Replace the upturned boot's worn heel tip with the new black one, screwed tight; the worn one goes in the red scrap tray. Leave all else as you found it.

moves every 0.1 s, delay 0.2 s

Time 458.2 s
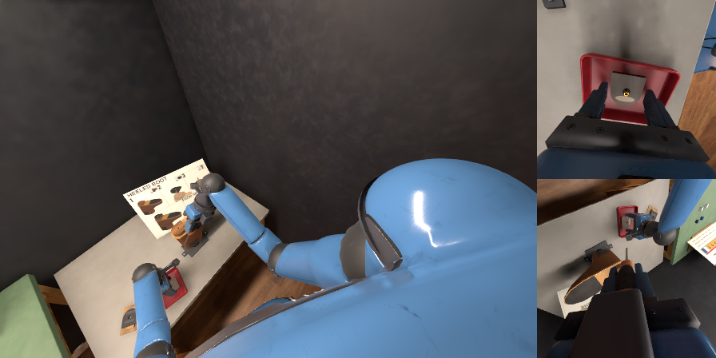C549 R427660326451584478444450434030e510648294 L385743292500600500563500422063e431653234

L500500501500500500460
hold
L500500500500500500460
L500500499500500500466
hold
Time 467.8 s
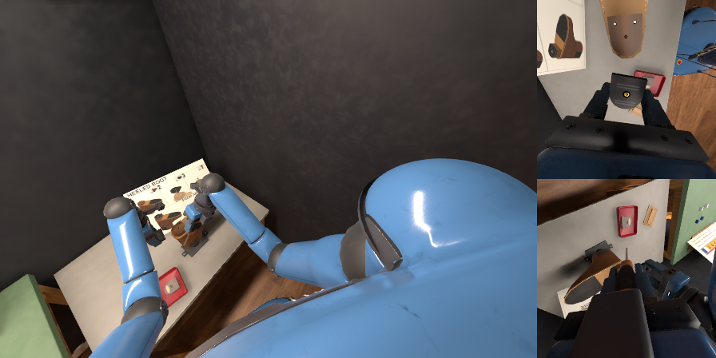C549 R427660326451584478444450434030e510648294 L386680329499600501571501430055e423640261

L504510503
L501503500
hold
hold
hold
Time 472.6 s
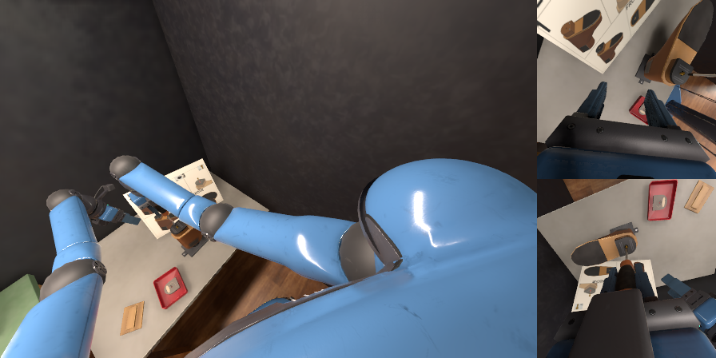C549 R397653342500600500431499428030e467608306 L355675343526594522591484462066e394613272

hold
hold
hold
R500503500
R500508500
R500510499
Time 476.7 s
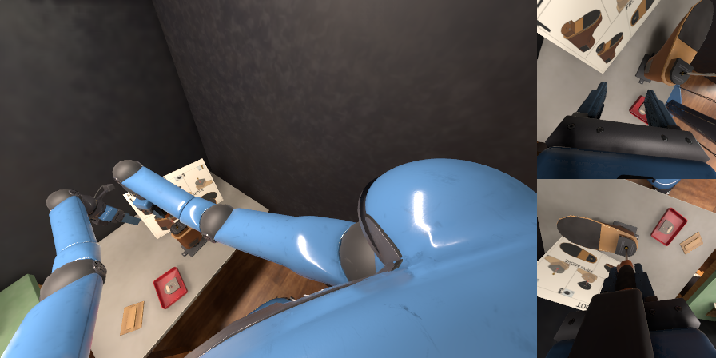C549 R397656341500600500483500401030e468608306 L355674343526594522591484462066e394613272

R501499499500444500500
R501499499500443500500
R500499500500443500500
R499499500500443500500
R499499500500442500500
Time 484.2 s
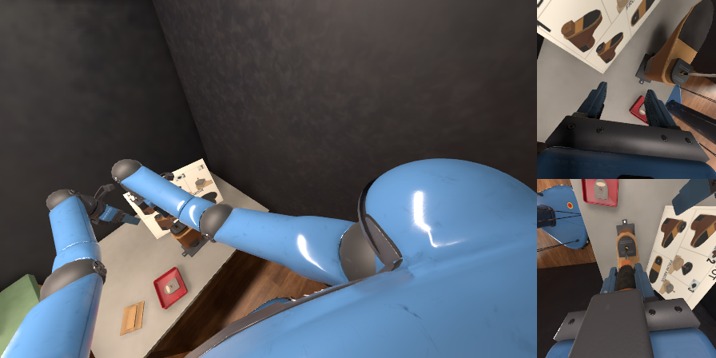C549 R397657341500600500407500536030e467609306 L354674343526594522591484462066e394613272

R500506500500493500500
R500504499500522500500
R500504499500546501500
R500503499500556500500
R500503499499558500500
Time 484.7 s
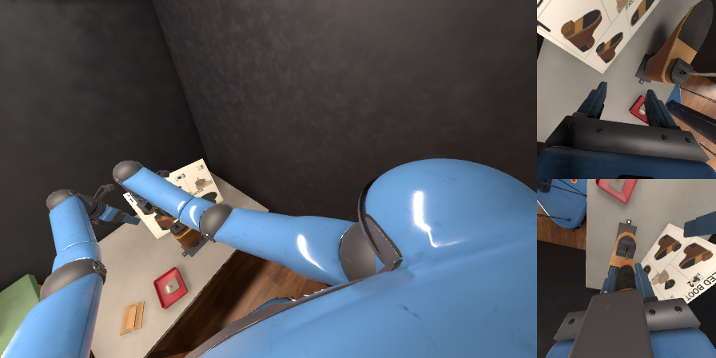C549 R397658342500600500409500541030e467609306 L354674343526594523591484462066e393613272

R500503500499559500500
R500503499500559500500
R500503499500558500500
R500503499500558501500
R500503500499559501500
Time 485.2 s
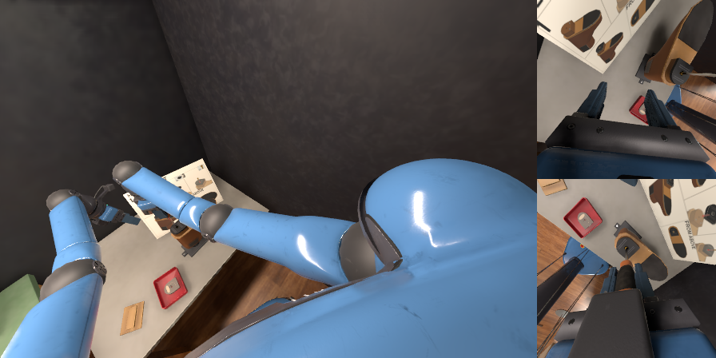C549 R397658341500600501495499600030e467608306 L354674343526594522591484462066e393613272

R500503500499559501500
R500503500499558500500
R500503500500558500500
R500503500500559500500
R500503500500559500500
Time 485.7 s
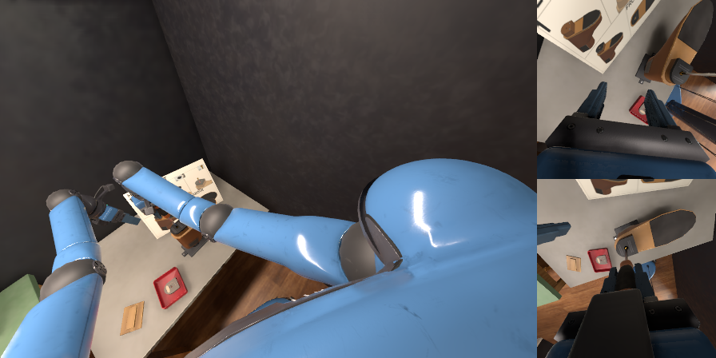C549 R396658342500600500587500550030e467608306 L354674343526594522591484462066e393613272

R500503500500558501500
R500503500500558501500
R500503500500559501500
R500503500500559500500
R500503500500558500500
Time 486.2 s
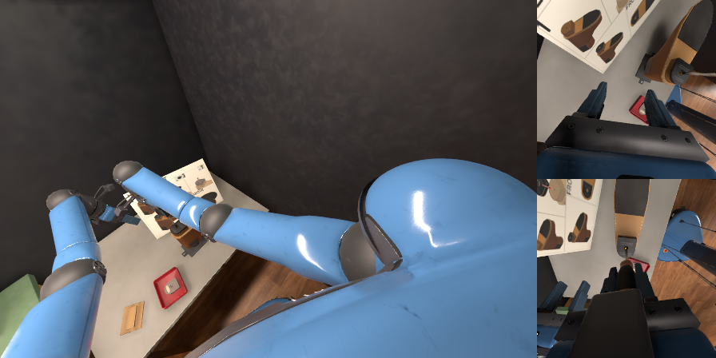C549 R396658342500600500583500445030e467608306 L354674343526594522591484462066e393613272

R501503500500558500500
R501503500500559501500
R501503499500555501500
R500503499500534500500
R500503500500512500500
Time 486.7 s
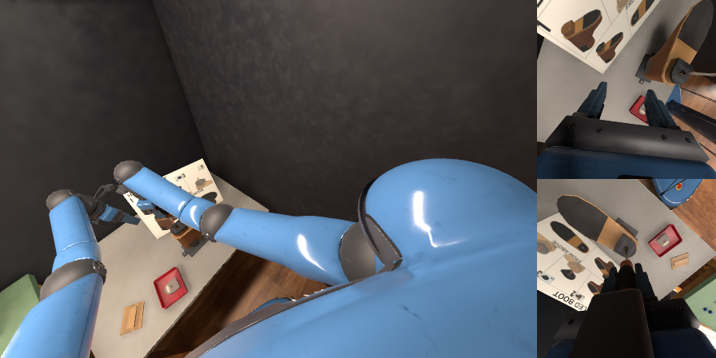C549 R397658342500600500491500400030e468609306 L354674343526594522591484462066e393613272

hold
hold
R500498499
R500495499500497500500
R500494500500476500500
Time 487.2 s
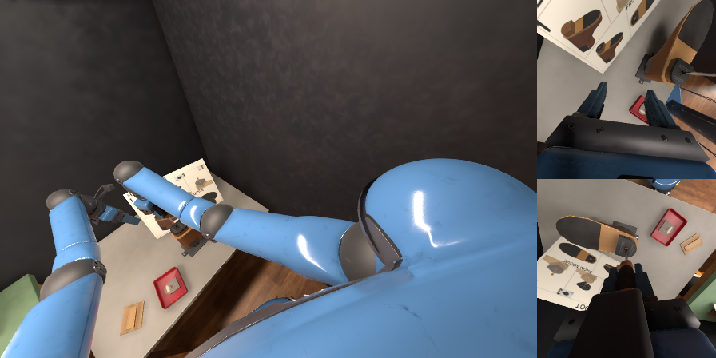C549 R397658342500600500481500402030e468609306 L354674343526594522591484462066e393613272

R500496500500454500500
R500498500500444500500
R500499499500443500500
R500500499500443500500
R500500500500442499500
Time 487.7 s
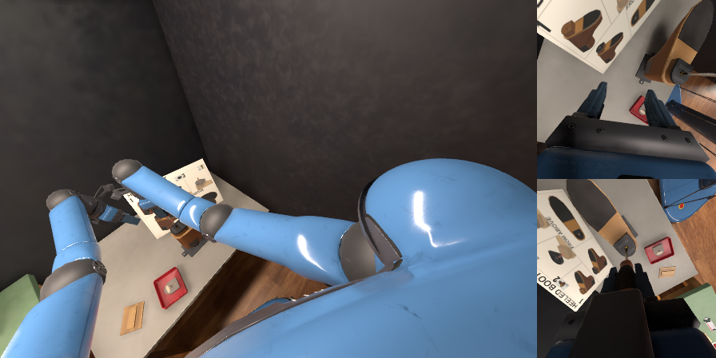C549 R397656342500600500557500418030e467609306 L354674343526594522591484462066e393613272

R500500500500442499500
R500499500500443500500
R500499499499443500500
R501499499500442500500
R501499499500442500500
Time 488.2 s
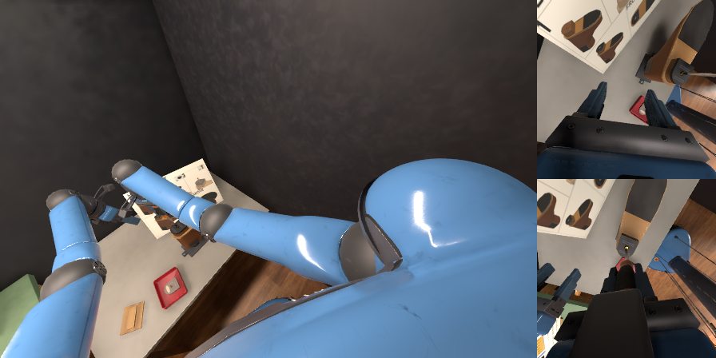C549 R397657341500600500599500513030e467608306 L355675343526594522591484462066e394613272

R501500499500443500500
R500499500500443500500
R500500500500442500500
R500499500500442500500
R501499499500443500500
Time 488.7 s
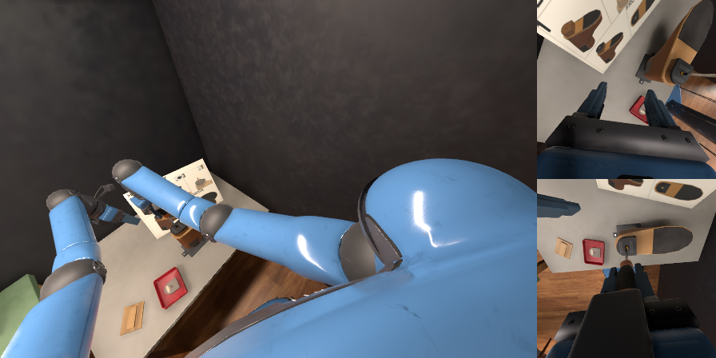C549 R397657341500600500532500595030e467608306 L355674343526594522591484462066e394613272

R501499499500443500500
R501500499500442500500
R501500500501442500500
R500500500501443500500
R500500500500443500500
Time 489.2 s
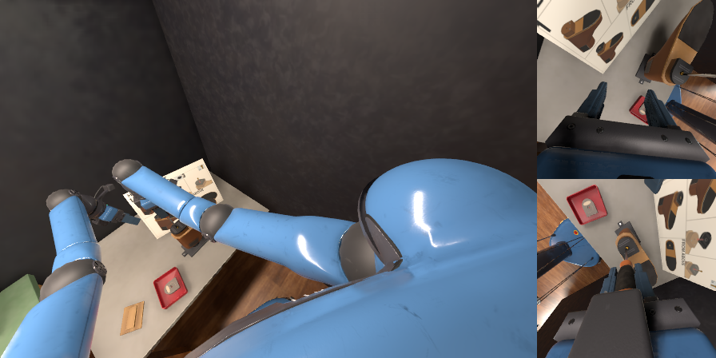C549 R397657341500600500430500572030e468609306 L354674343526594522591484462066e394613272

R500501500500446500500
R501503500500467500500
R501505500500493500500
R500504499500522500500
R500503499500546500500
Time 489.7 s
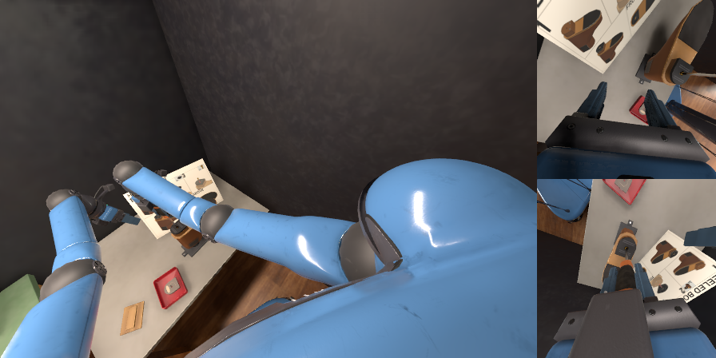C549 R397658341500600500400500509030e468609306 L354674343526594522591484462066e394613272

R500503499500556500500
R500503500499558501500
R500503500499558501500
R500503499499559500500
R500503499500559500500
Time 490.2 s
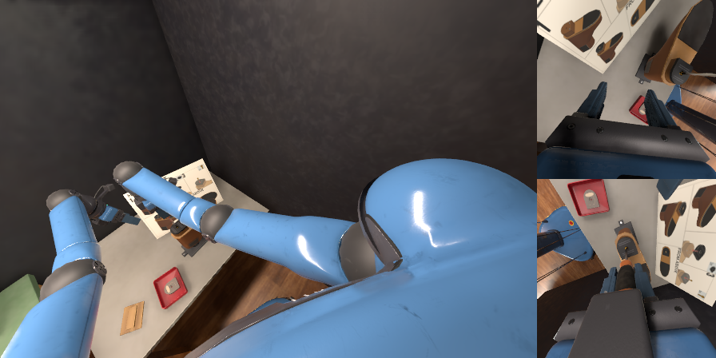C549 R397658341500600500453500588030e467609306 L354674343526594522591484462066e393613272

R500503499500558500500
R500503500499558500500
R500503500499558501500
R500503500499559501500
R500503500500559500500
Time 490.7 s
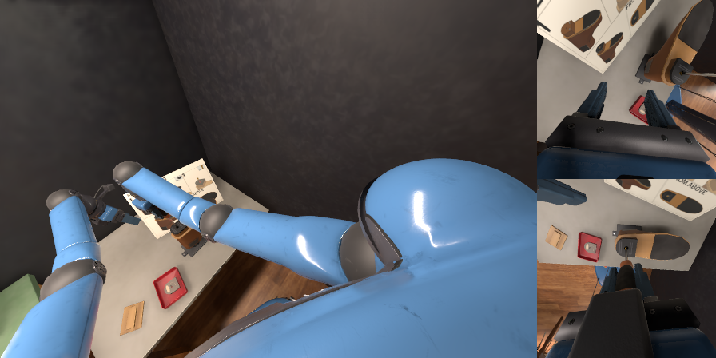C549 R397658342500600500557500582030e467609306 L354674343526594522591484462066e393613272

R500503500500558500500
R500503500500558500500
R500503500500559501500
R500503500500559501500
R500503500500558501500
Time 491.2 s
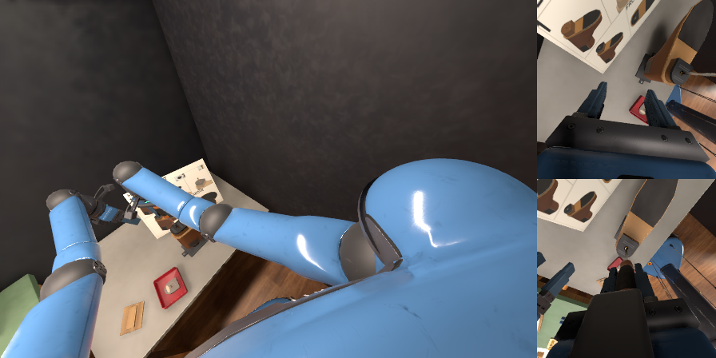C549 R397658342500600500599500486030e467608306 L354674343526594522591484462066e393613272

R500503500500558501500
R500503500500559501500
R500503500499559500500
R500503500500558500500
R501503499500554500500
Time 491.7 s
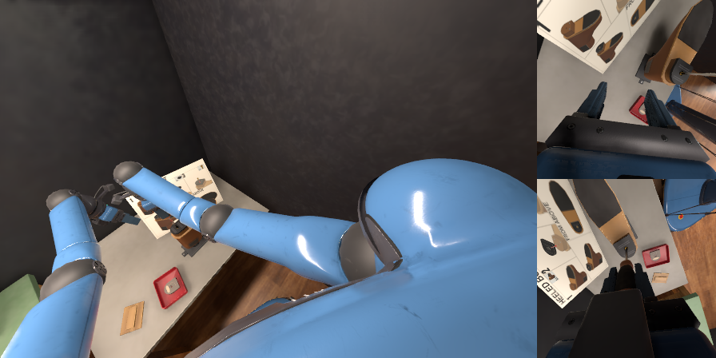C549 R397658342500600500532500405030e467608306 L354674343526594522591484462066e393613272

R501503499500534501500
hold
R500503500500503500500
hold
hold
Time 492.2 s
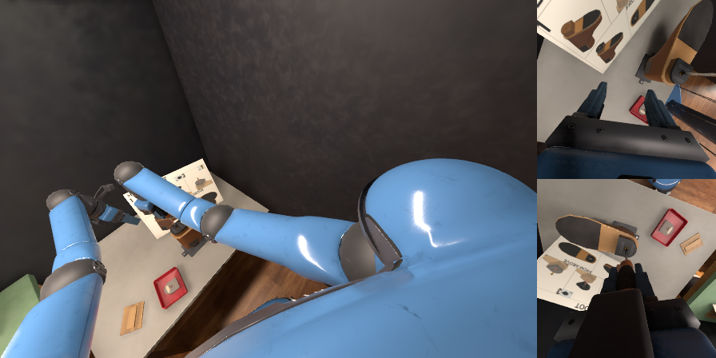C549 R397658342500600500481500402030e467609306 L354674343526594522591484462066e393613272

R500498500
R500495500499496500500
R500494500499476500500
R501496500500454500500
R501499499500444500500
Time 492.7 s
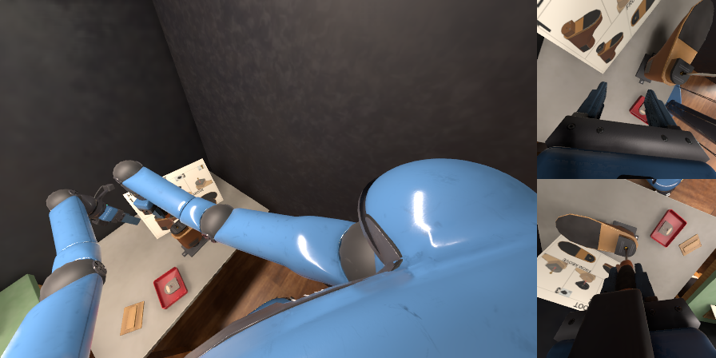C549 R397657341500600500496500400030e468609306 L355675343526594522591484462066e394613272

R500500499500443500500
R499499499500443500500
R500499500500442500500
R500500500500442500500
R500500500500443500500
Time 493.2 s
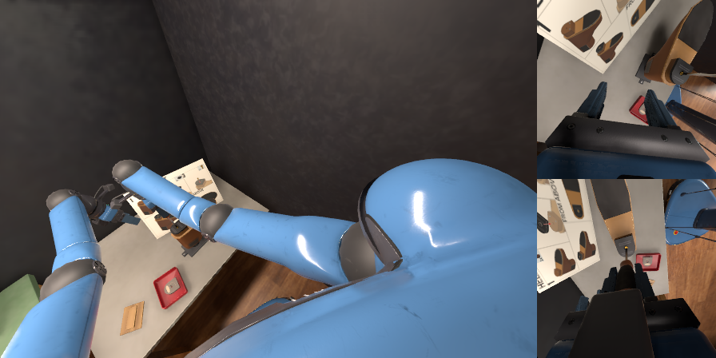C549 R397657341500600500587500450030e467608306 L354674343526594522591484462066e394613272

R500499499500443500500
R501499499500442500500
R501499499500442500500
R500499499500442500500
R500499500500443499500
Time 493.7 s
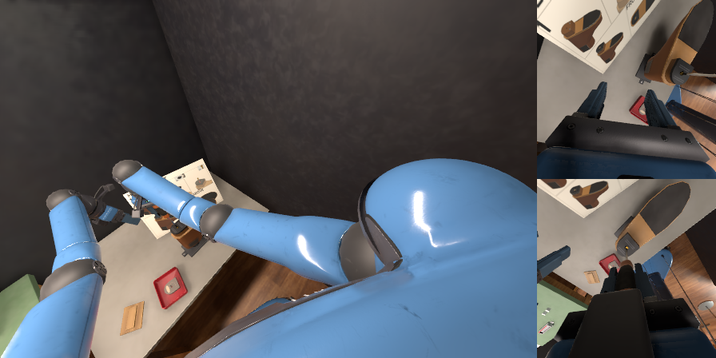C549 R397657341500600500584500555030e468609306 L354674343526594522591484462066e394613272

R500500500500443499500
R501500499500442500500
R501499499500442500500
R501499499500443500500
R501499500500443500500
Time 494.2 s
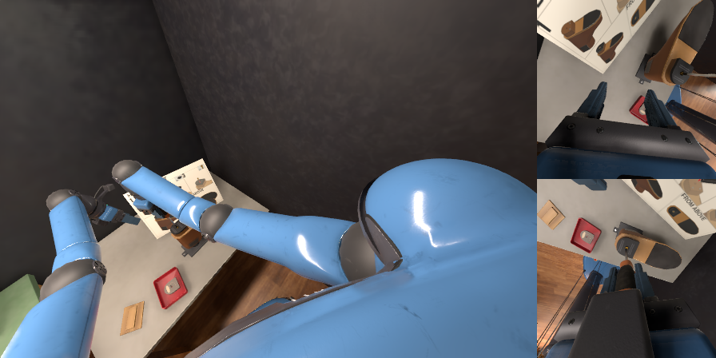C549 R397657341500600500489500599030e468609306 L355675343526594522591484462066e394613272

R501500500500442500500
R500500500500442500500
R500500500500443500500
R500501500500447500500
R501504500500467500500
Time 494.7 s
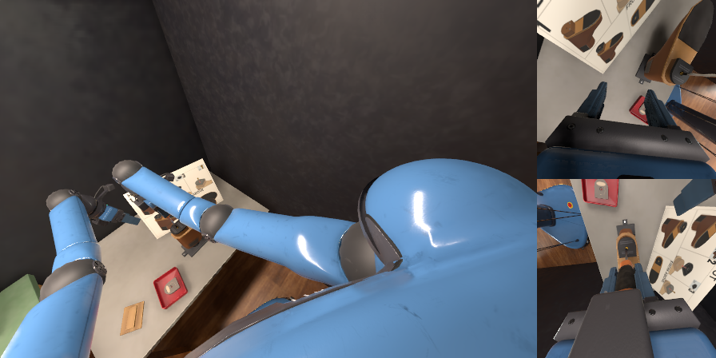C549 R397657341500600500407500536030e468609306 L355674343526594522591484462066e394613272

R501506500500492500500
R501504499500522500500
R500504499500546501500
R500503499499556500500
R500503500499558500500
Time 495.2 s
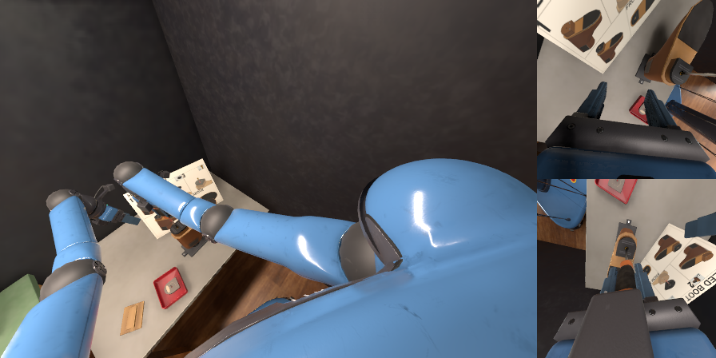C549 R397659341500600501409500541030e467609306 L354674343526594523591484462066e393613272

R500503499499559500500
R500503499499559500500
R500503499500558500500
R500503499500558500500
R500503500499559500500
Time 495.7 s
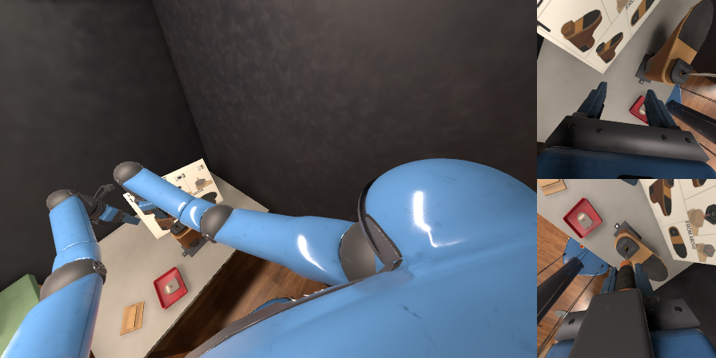C549 R397659341500600501495499600030e467609305 L354674343526594522591484462066e393613272

R500503500499559501500
R500503500499558501500
R500503500499558500500
R500503500499559500500
R500503499500559500500
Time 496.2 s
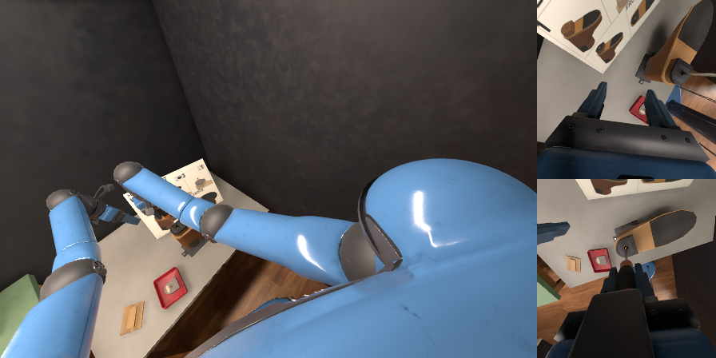C549 R396659342500600500587500550030e467608306 L354674343526594522591484462066e393613272

R500503499500558500500
R500503500500558501500
R500503500500559501500
R500503500500559501500
R500503500500558500500
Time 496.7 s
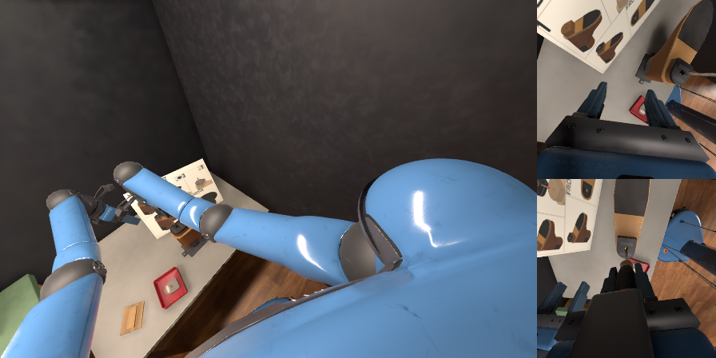C549 R397659342500600500583500445030e467609306 L354674343526594522591484462066e393613272

R500503500499558500500
R501503500500559501500
R501503499500555501500
R500503499500534500500
hold
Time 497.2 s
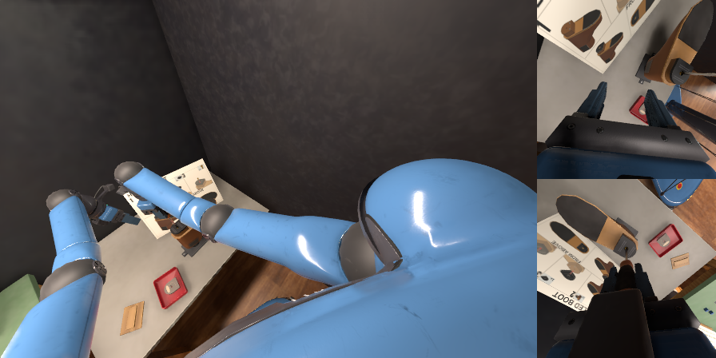C549 R397659342500600500491500400030e468609306 L354674343526594522591484462066e393613272

hold
R500503500499501500500
hold
R500502500
R500498499
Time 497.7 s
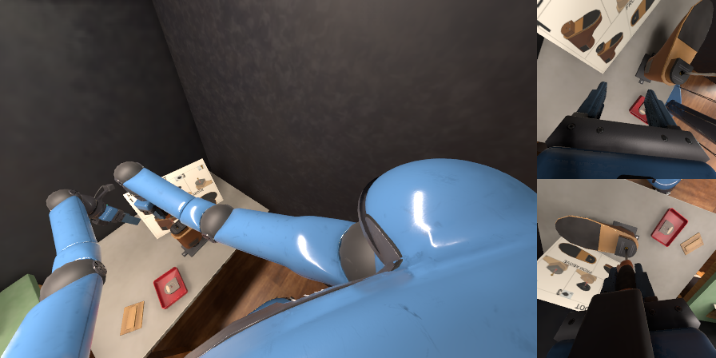C549 R397659342500600500481500402030e467609306 L354674343526594522591484462066e393613272

R500495499500496500500
R500494499500477500500
R500496500500458500500
R500499500500449500500
R501499500500447500500
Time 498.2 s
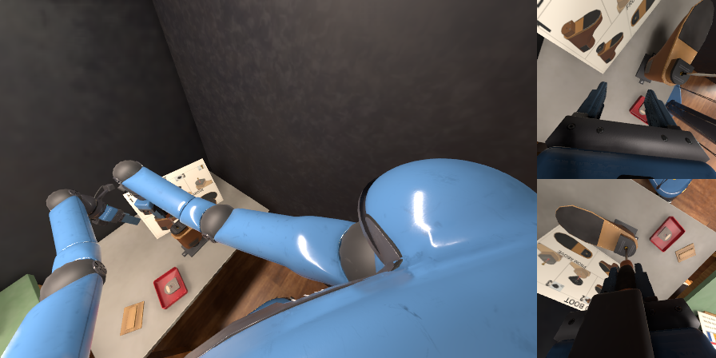C549 R397657341500600500514500401030e468609306 L355674343526594522591484462066e394613272

R501499500500447500500
R500500500500447500500
R500500499500446500500
R500499499500446500500
R500499499500447500500
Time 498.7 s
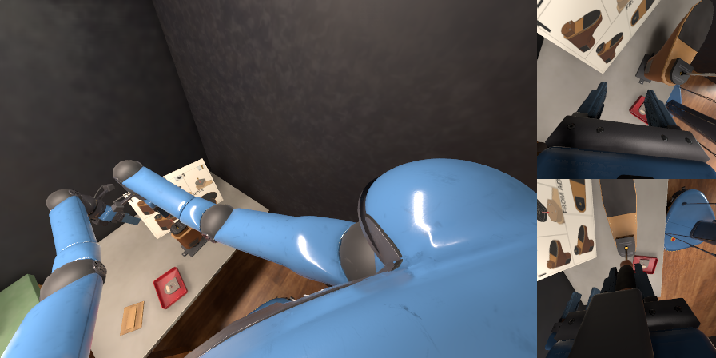C549 R397657341500600500592500461030e468609306 L355674343526594522591484462066e394613272

R500499499500447499500
R500499499500447499500
R500499500500446500500
R501500500500446500500
R501500500500447500500
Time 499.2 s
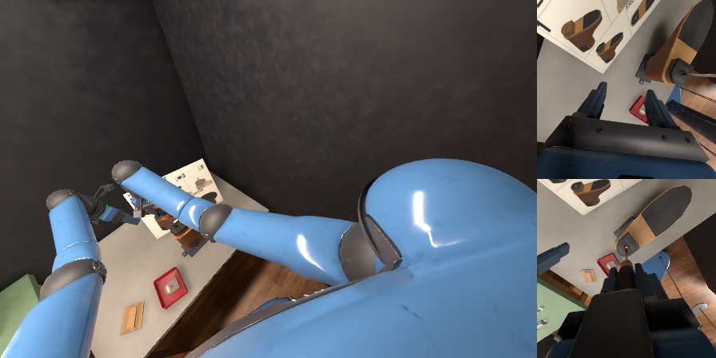C549 R397657341500600500581500558030e467608306 L355674343526594522591484462066e394613272

R501500499500447500500
R501501499500450500500
R500504499500469500500
R500506500
hold
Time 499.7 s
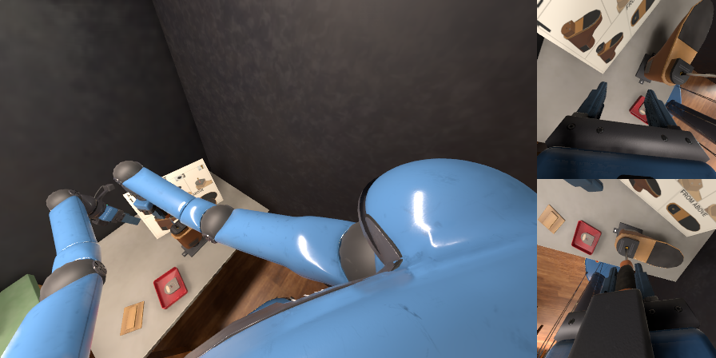C549 R397658341500600500508500600030e468609305 L354674343526594522591484462066e394613272

R500503499499500500500
hold
hold
R500503499499517500500
R500504499499533500500
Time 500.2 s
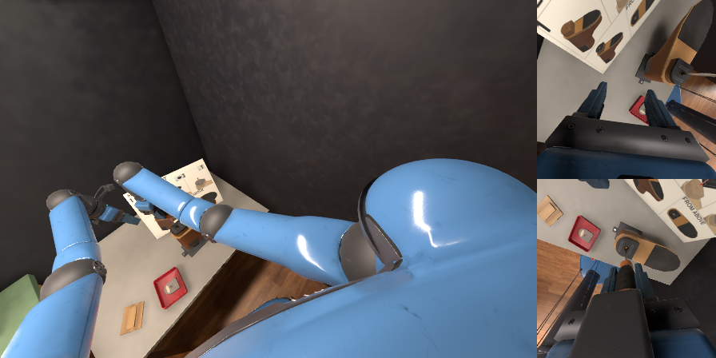C549 R397659341500600500506500600030e467609306 L354674343526594522591484462066e393613272

R500503499500539500500
R500503499500540501500
R500503500499540501500
R500503500499539501500
R500503500499539500500
